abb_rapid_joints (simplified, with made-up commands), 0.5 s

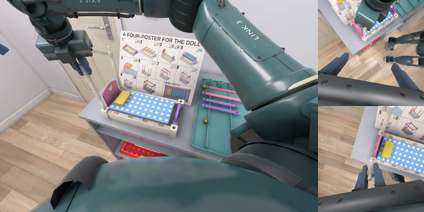R joints 109 4 -96 73 -86 90 82, 529 23 256, 25 -7 -97, -25 -97 1, 15. L joints 113 45 -89 82 -54 93 130, 487 179 353, -3 -44 -90, -100 7 0, 110. Torso joints 390. Base. Head -27 49. Camera 99 -35 494, 58 -29 -76, -45 -89 0
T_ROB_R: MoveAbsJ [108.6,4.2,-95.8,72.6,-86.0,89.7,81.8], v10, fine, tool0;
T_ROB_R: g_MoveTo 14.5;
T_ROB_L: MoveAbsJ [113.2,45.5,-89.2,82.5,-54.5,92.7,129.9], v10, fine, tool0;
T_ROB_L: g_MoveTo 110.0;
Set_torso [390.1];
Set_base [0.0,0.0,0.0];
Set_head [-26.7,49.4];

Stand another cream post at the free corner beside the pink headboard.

T_ROB_R: MoveAbsJ [108.1,4.2,-96.2,73.0,-86.4,89.1,82.2], v20, fine, tool0;
T_ROB_R: g_MoveTo 0.2;
Set_head [-26.6,49.4];
